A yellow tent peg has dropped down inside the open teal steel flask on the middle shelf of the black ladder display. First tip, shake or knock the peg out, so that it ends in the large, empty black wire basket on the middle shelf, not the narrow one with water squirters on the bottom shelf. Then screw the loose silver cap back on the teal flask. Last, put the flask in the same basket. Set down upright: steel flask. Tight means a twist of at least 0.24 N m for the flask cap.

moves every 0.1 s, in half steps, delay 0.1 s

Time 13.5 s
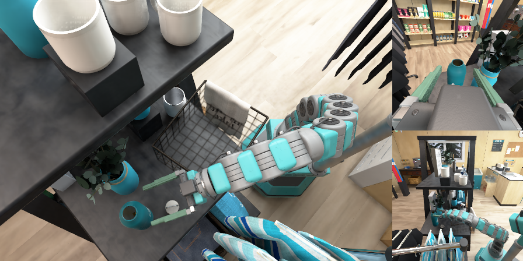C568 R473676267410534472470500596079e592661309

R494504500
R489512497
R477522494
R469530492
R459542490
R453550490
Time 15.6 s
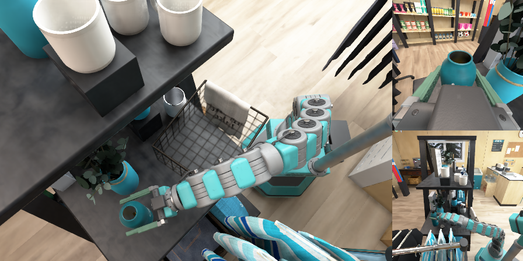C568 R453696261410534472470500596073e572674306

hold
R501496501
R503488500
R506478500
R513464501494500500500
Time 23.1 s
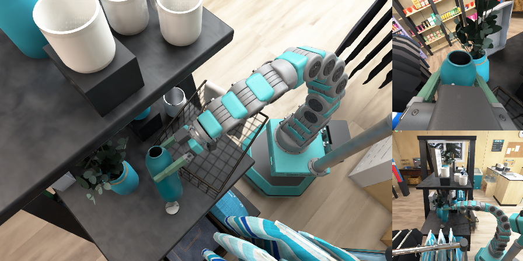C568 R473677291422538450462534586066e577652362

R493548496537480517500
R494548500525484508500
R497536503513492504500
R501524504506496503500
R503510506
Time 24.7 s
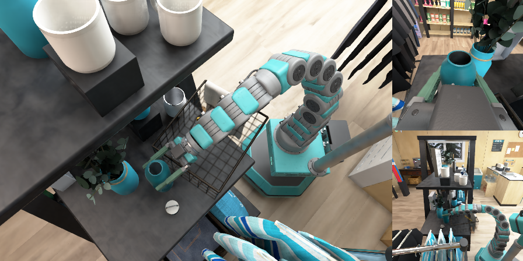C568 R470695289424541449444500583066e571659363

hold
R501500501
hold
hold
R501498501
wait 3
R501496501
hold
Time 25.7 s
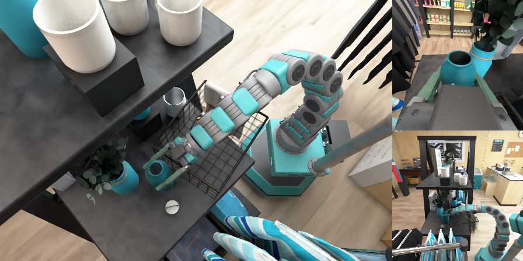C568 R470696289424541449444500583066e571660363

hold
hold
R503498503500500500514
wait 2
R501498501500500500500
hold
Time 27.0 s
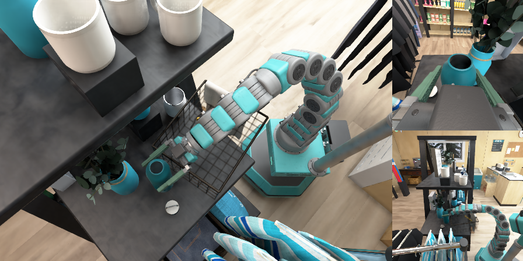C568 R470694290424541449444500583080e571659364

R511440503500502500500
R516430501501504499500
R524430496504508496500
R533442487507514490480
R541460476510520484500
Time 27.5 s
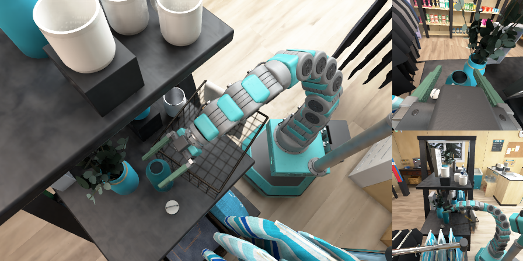C568 R474678290424543452446500584080e575653362

R545482463510526479500
R545504452511532475500
R544520448513534473500
R534532449510530476500
R524530459506524480500
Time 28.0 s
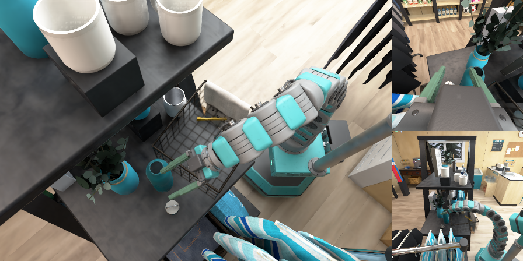C568 R485675279426563475468500595060e582646335

R516524470504516484500
R510516482503510492500
R507508493501506496500
hold
hold
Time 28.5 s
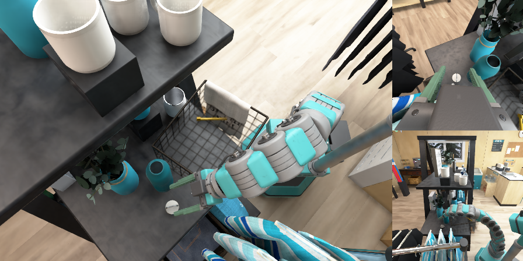C568 R489681271432572488482500598060e580649319

hold
hold
R499508499500504497500
R496520499501508496500
R493538496501514493500
R490554496500518492500
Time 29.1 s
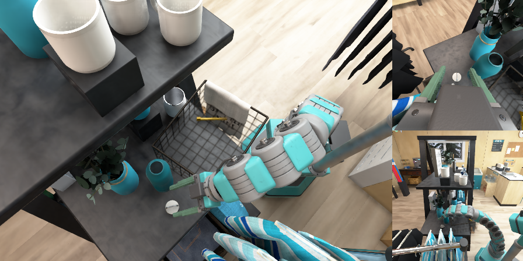C568 R488685271433574491486500599060e579650316

R487574496500522492500
R486586500500524492500
R489592506500522492500
R492592508500520494500
R493584510499516499500
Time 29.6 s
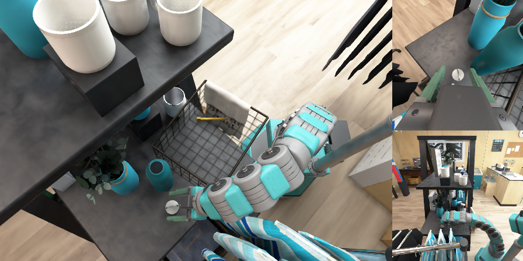C568 R484705270439579503505500600060e573657308

R494578508500512500500
R499564507e487520499
R500552506499502499500
R503536503
R501526504500502500500
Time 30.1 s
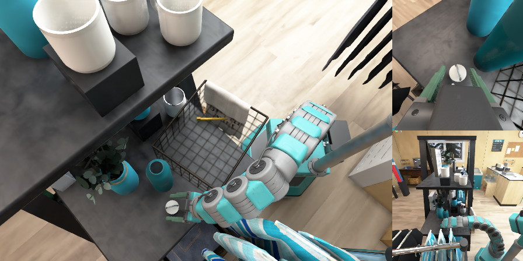C568 R483727272440579509515500599060e570663307

R503516500
R500506500
hold
R501498501
hold
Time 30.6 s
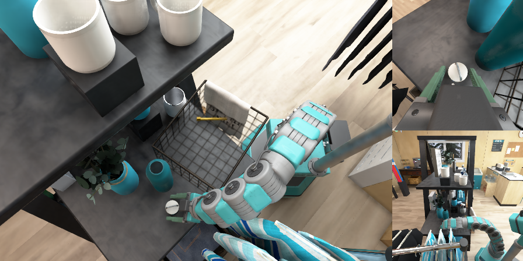C568 R483730272440579510515500599060e570664306

hold
R501496501
hold
R501496501
hold
R501496501
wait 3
R501496501500500500473
hold
R501498501
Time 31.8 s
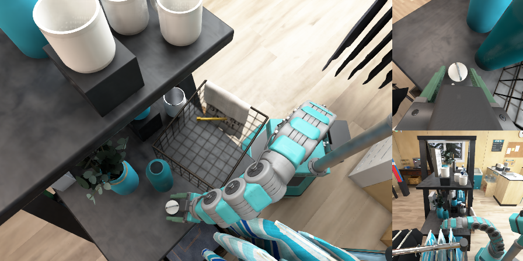C568 R483730272440579510515500599059e570664306

hold
hold
hold
R499494501
R496484501
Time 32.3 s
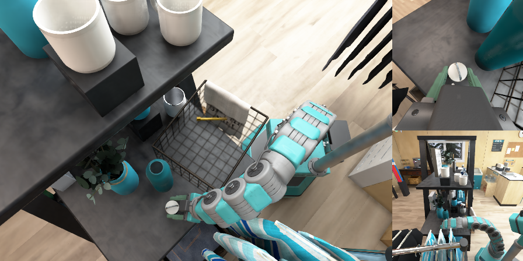C568 R483730272440579510515500599045e570664306

R492468500499498501500
R490450499500494500500
R492428497500490500500
R494406494500486503500
R499392493500482503500
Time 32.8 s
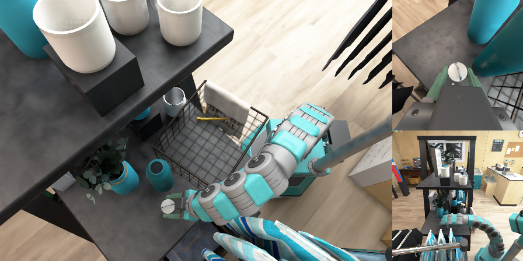C568 R480716271440580506510500600045e569662307

R504382493501478501500
R507386496501476501500
R506398506500476503500
R501408521500476503500
R496418538500472503500e476492527
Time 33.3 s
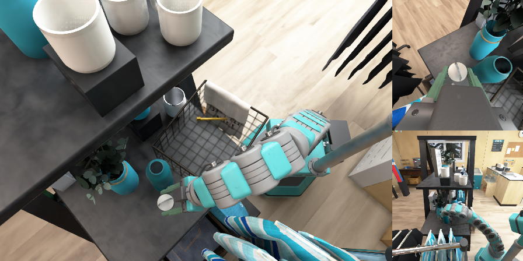C568 R481687271440579492488500599045e569656308

R489430554500470503500e467490549
R483450571499468501500e470484569
R482470572500468500500e475486576
R484488564500472500500e477492565
R486502548501478499500e480500548
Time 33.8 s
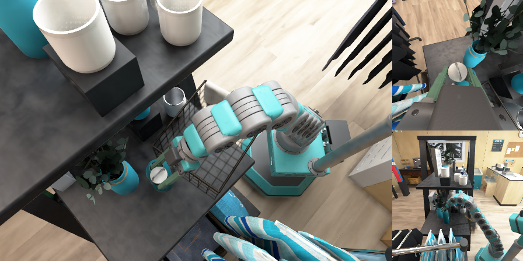C568 R477673287443579476461500592045e562652323

R492508528501486499500e486504528
R494508520501492499500
hold
R501500504
hold
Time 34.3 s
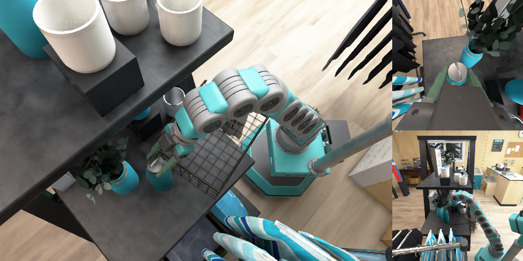C568 R475675293447579471451500587045e559653331

hold
R501496501
hold
R501500501
R501504501
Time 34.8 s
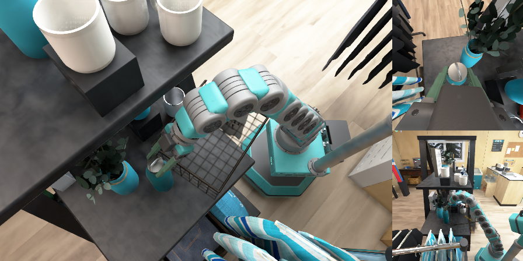C568 R475675293447579471451500587045e559653331

R501506501
R501506501
R503504503
R504504504
R503504503
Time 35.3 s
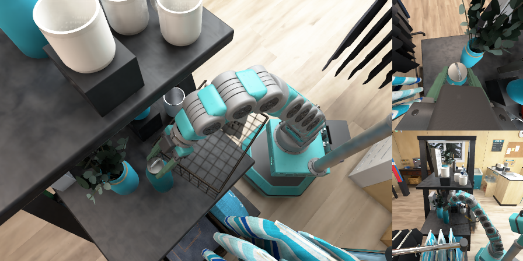C568 R475677293447579471451500587045e561652333

R499508501
R497512500501500496500
R497516500
R497518500501504496500
R496518501501512496500
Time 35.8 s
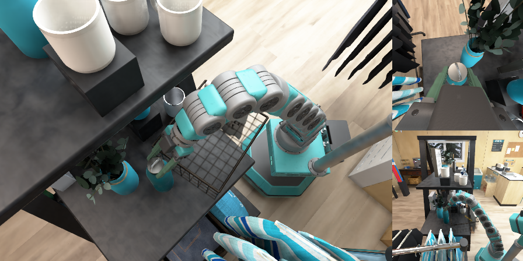C568 R475677293447579471452500588045e561651333

R496518501501526496500
R497518503501542496500
R497518503501548496500
R497518503501550496500
R497518503499544496500
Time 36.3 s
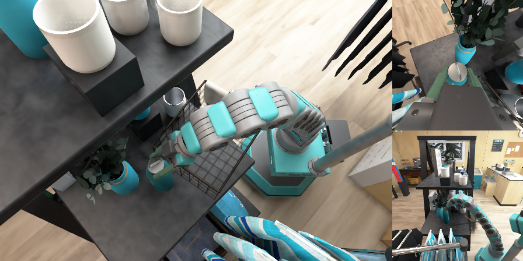C568 R475677293440579489482500598045e563651325

R497518503500530497500
R497518500501516496500
R497518500500508494500
hold
hold
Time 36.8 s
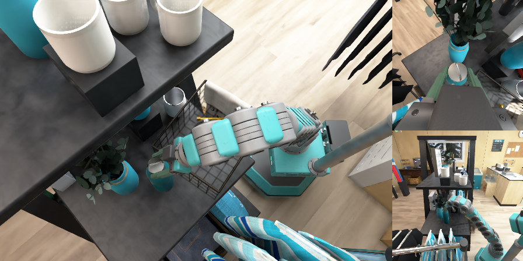C568 R475678294439579501502500600045e561656315

R497518500500500497512
R499508501
R500500503500500500500
hold
R506492506
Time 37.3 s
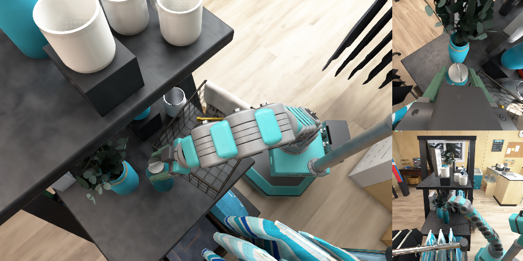C568 R474678293439579501502500600057e561656316

R503496503500490503500
R501500501500480506500
R504500501497470508500
R501500499497458511500
R504498499496448513500
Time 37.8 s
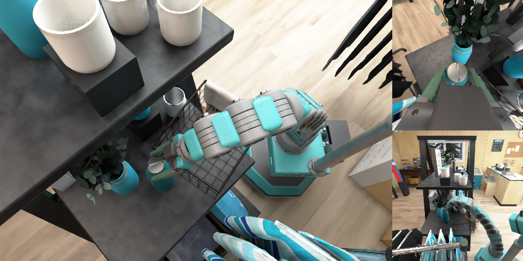C568 R474678293436576490484500599057e567650325

R504496496492440517500
R504496493489424520500e486514630
R507494493484414521500
R504498493482414518500
R503498497482426513500
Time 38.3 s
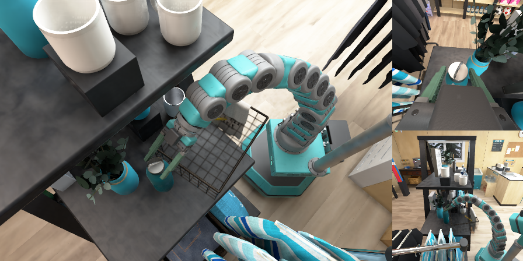C568 R475678292447562442426500568057e566651355

R504502496486446508500
R506498497490464507475
R507494499496482504500
hold
hold
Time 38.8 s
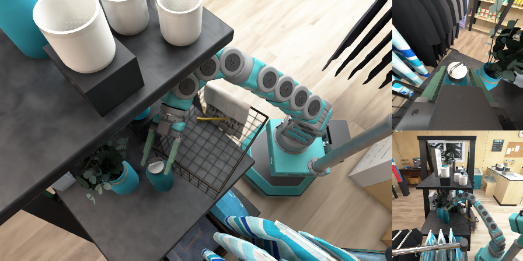C568 R475678291469553421407500536057e552664358

hold
hold
hold
hold
R501502501
R499512501501500499500
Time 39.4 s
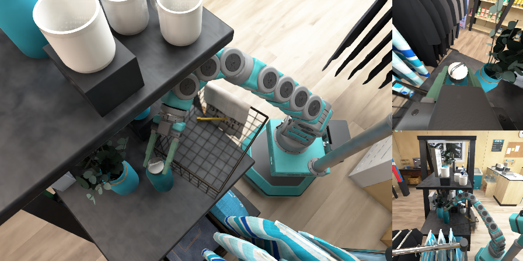C568 R475678291469553421407500536045e552664358

R497520500504502499500
R497522500504510499500
R494524500504520496500
R494524500504530496500
R494524503507540496500e547478521
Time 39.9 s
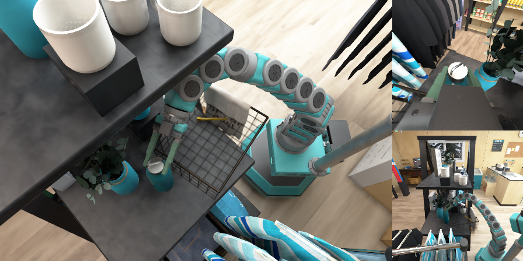C568 R475678291463553423410500543045e555662362

R494522503507546496500
R494520500504550496500
R494520503504552496500
R496520504504552493500
R496520504504552493500
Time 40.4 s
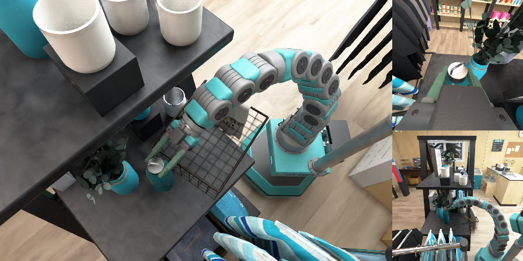C568 R474678292433552447437500578045e571652362

R496520504503554494500
R496520504501556493500
R496520504501556493500
R497520506501554493500
R496520507500554494500
